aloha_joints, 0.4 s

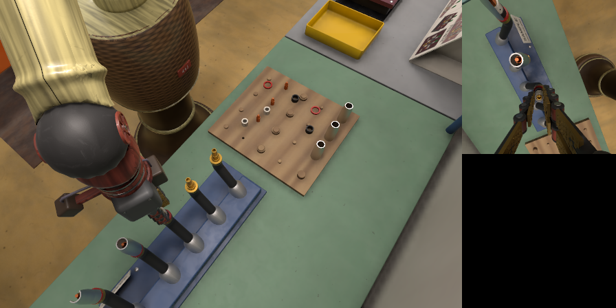R joints 40 21 29 81 0 48 -105, 506 -397 184, 0 0 -100, -91 43 0, 16. Torso joints 266. Camera 719 -423 711, -29 33 -90, 82 58 -5
[0.695, 0.361, 0.510, 1.422, -0.003, 0.846, -1.824, 0.12, 0.266]

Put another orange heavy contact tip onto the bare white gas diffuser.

[0.696, 0.361, 0.510, 1.422, 0.000, 0.847, -1.827, 0.21, 0.266]
